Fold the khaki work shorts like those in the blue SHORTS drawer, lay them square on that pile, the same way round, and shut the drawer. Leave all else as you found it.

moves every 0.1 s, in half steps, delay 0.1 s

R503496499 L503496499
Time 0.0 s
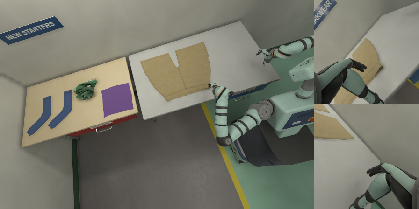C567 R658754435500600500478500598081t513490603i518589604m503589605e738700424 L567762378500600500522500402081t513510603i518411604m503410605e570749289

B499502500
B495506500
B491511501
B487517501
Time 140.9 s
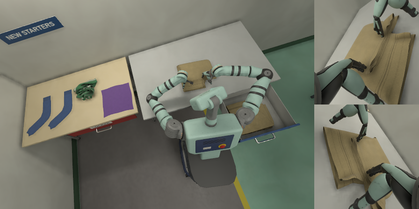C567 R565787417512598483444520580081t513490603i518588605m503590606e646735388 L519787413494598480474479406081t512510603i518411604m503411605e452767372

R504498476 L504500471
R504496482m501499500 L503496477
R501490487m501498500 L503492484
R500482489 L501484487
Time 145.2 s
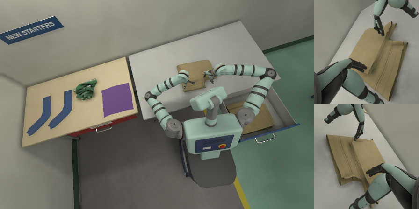C567 R567779416511598482448521583081t513491604i518585606m504588605e647730385 L520778410495598480478479405081t512509604i518413605m504412605e452759373

R509490559502516501500t500511502i500498500m500498500 L499490556503486499500t500490502i499506501m500502500
R508490561503516499500t500503500i500500499m500495500 L497492560502486501500t500497500i500503500m500505500
R505492562504516500500t500503499 L497494560504486500500t500498500i500504500
R504494561504516502500t500500499m500495500 L496494557504488500500m500505500
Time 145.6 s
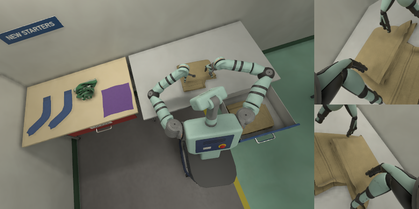C567 R569777431508598482459520589072t513498605i518580607m504584605e643730388 L520777425498598480489480403072t513502605i518419606m504416605e460758377

R502494560504514502500i500503498m500495500 L496494557504488500500t500495500i500503500m500502500
R500494559504514500500t500501499i500503498 L496494557504488500500t500484501i500509501m500505500
R500496559503514499500t500504500i500500499m500496500 L495496557504490500500t500498500i500503500e539508515
R498498558502514501500t500507501i500502500m500498500 L493498556504490500500i500499500m500501500e540508513
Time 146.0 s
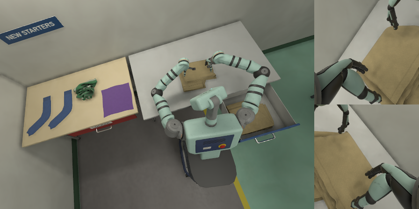C567 R569776445506598483469518593067t513499605i517579607m504579605e637732391 L520776438500598481498481402059t513494606i518425606m504420605e467758380

R494500558504514502500t500502500i500507498m500498500 L491502555504490502500t500497500i500502500m500502500
R492506558504512500500t500502500i500502498m500497500 L491506555504490502500t500503499i500499499
R493512556504510500500t500502500i500494499m500496500 L492514553504490500500t500499499i500501499m500505500
R494516552504510500500t500503500i500491499 L491516549504492500500t500500499i500501499m500505500
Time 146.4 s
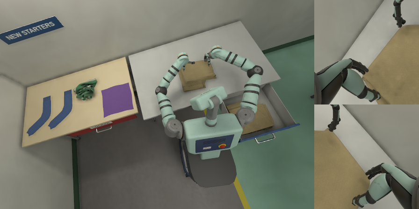C567 R568778459504598483479518596062t513504605i517581606m504576605e628735395 L518778451501598482505482402059t513495605i518425606m504423605e475757382

R493516545504510502500t500505500i500500501 L492516542504494500500t500497500i500503500m500502500
R494512532504506502500t500499500i500501500m500498500 L492512532t501485499i500510500m500505499
R496506520504504500500t500499500i500500499m499500500 L496508520504498502500t500496500i500503500m500501500
R496502509t500510499i500491499m500496499 L497502507t500502500i500499500
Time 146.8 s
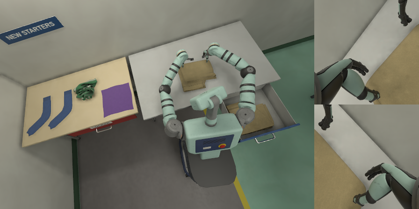C567 R567782468502599484484516597056t513506605i517577606m504573605e621738397 L516782461501599484509484402046t513488604i518431605m504428605e481756384

Rt500500499i500502500m500499500
Rt500499500i500499500 Li500498500
Ri500499500
hold
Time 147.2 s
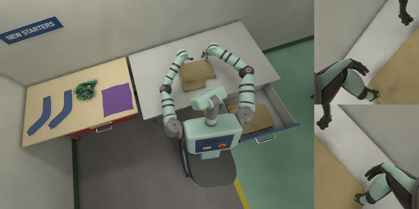C567 R567782469503599485485515598053t513507605i517573606m504572605e621738398 L516782461501599485510485402053t513493605i518428605m504428605e481756384

hold
R500500496 L500500496
R500504496i500501500m500501500 L502504496t500501500
R500508496 L503510497
R500512496 L504514495i500499500
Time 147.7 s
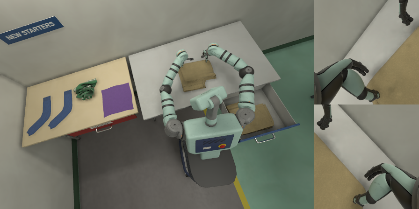C567 R567783469503599485485515598053t513506605i517572606m504572605e621739398 L517783462501599485510485402053t513493605i518428605m504428605e481757383

R501514494 L502514495
R501514494t500499500m500501500 L502514496t500501500
R499514493 L503514497
R499512493 L502514495
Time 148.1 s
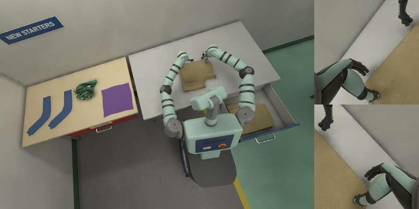C567 R567787468502599485485515598054t513506605i517573606m504573605e622740398 L517787462501599485510485402054t513494605i518427605m504428605e481759383

R500510496 L502510495
R502506496 L502506496
hold
hold
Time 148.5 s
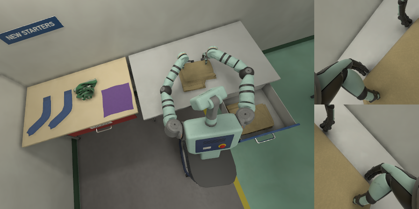C567 R567790468503599485485515598055t513506605i517573606m504573605e622742398 L518790461501599485510485402054t513494605i518427605m504428605e481760383

R499496497
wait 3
R500496496
L498496495
R500496496
hold
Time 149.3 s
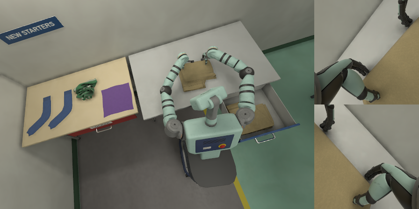C567 R567790468503599485485515598055t513506605i517573606m504573605e622742398 L518790461501599485510485402054t513494605i518427605m504428605e481760383

hold
L500498496
R500500496 L500500496
R500502496 L500502496
R502504496 L500502496
